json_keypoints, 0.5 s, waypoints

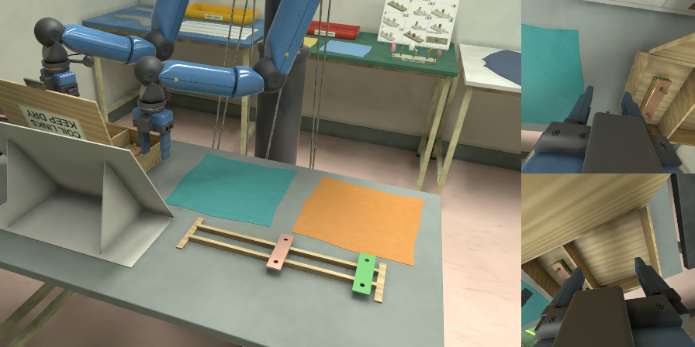R 517 -312 145, 0 0 -100, 0 -100 0, 94. L 441 -28 89, 1 0 -100, 23 -97 0, 54. Base. Camera 1152 815 672, -71 -49 -51, -59 80 5
{"right": {"points": [517.2, -311.6, 265.2, 517.2, -254.6, 145.3, 517.2, -368.6, 145.2]}, "left": {"points": [440.3, -27.9, 209.3, 449.5, -63.9, 89.4, 432.7, 7.7, 89.2]}, "base": [0.0, 0.0, 0.000]}

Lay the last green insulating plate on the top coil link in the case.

{"right": {"points": [517.1, -312.0, 265.2, 517.1, -255.0, 145.2, 517.1, -369.0, 145.2]}, "left": {"points": [436.7, 174.3, 208.2, 446.2, 138.7, 88.2, 427.3, 209.7, 88.2]}, "base": [0.0, -0.1, 0.000]}
